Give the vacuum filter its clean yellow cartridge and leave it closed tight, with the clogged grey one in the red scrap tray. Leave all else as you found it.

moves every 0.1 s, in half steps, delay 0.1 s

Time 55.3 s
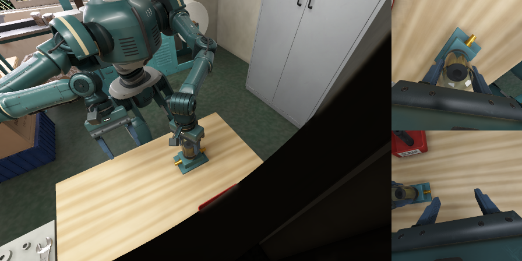C549 R438610328524589462415500447076e351570338 L486633347500600499423500564058e504576421

L499504498500610500500
L499504498500614500500
L499504498500616500500
L500504500500616500500
L500504500500616500500
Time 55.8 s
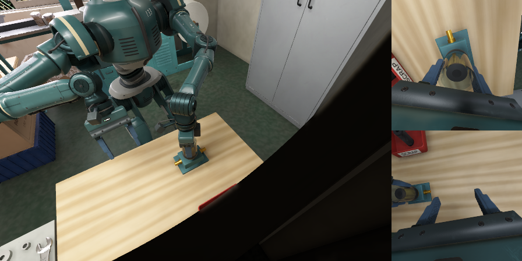C549 R438610328524589462415500447076e351570338 L486633347500600500511500599058e504575420

L498504501500614500500
L500504500500614500500
L500504500500614500500
L500502500500614500500
L500502500500614500500
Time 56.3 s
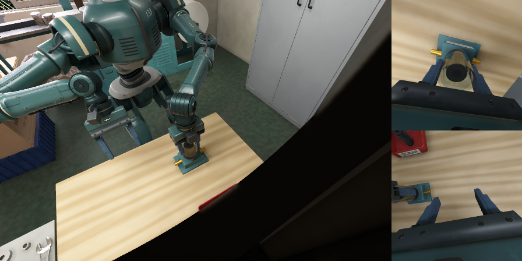C549 R438610328524589462415500447076e351570338 L486634347500600500592500540058e504573420

L500502500500614500500
L500502500500614500500
L500502500500614500500
L500502500500614500500
L500502500500616500500
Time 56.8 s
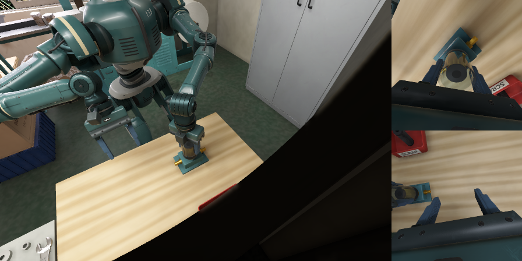C549 R438610328524589462415500447076e351570338 L486634347500600500581500441058e504572420

L502502499500614500500
L502502499500612500500
L502502499500614500500
L502502499500614500500
L502502499500612500500
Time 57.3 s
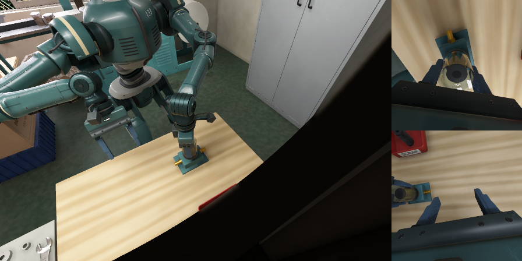C549 R438610328524589462415500447076e351570338 L486634347500600500489500401058e504571420

L502500499500612500500
L502500499500612500500
L501500497500612500500
L501500497500608500500
L501498497500596500500
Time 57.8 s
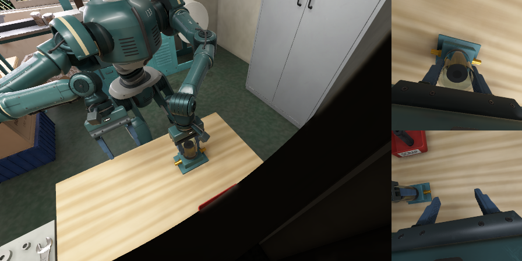C549 R438610328524589462415500447076e351570338 L486634348500600500409500458058e505571420

L501498497500558500500
hold
hold
L501498497500500500500
hold
hold
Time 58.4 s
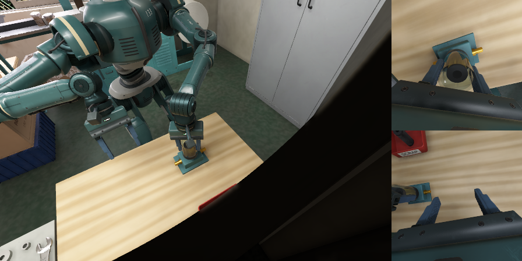C549 R438610328524589462415500447076e351570338 L486634348500600500400500503058e505570420

L500500500500500500500
hold
hold
hold
L500500500500500500510
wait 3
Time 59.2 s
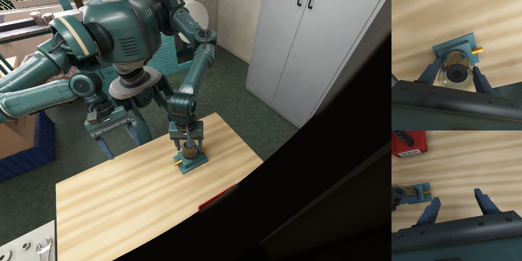C549 R438610328524589462415500447076e351570338 L486634348500600500400500504068e505570420

L500500500500496500500
L499500498500462500500
L499498498500420500500
L499498498500394500500
L502500499500388500500
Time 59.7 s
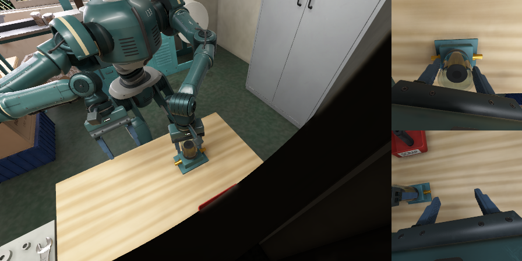C549 R438610328524589462415500447076e351570338 L486634347500600500406500466068e505570420

L500500500500386500500
L500500500500386500500
L500500500500388500500
L500500500500388500500
L500500500500386500500
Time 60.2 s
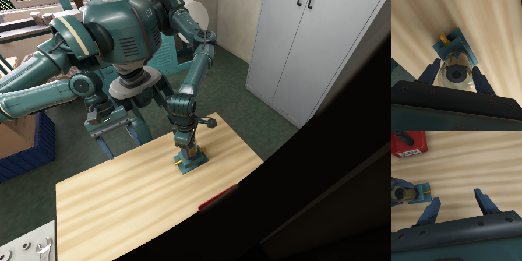C549 R438610328524589462415500447076e351570338 L486634347500600500482500402068e504571420

L500500500500386500500
L500500500500388500500
L500500500500386500500
L500500500499386498500
L500502500499388498500
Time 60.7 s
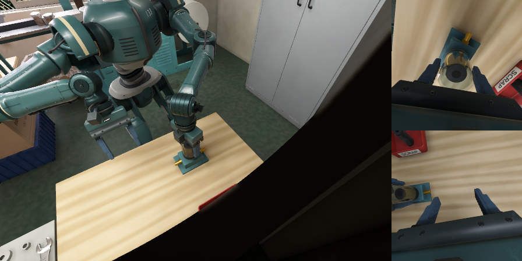C549 R438610328524589462415500447076e351570338 L486634347500600500576500435068e504571420

L500502500500388500500
L500500500500386500500
L500500500500386500500
L500500500500386500500
L501500502500388500500
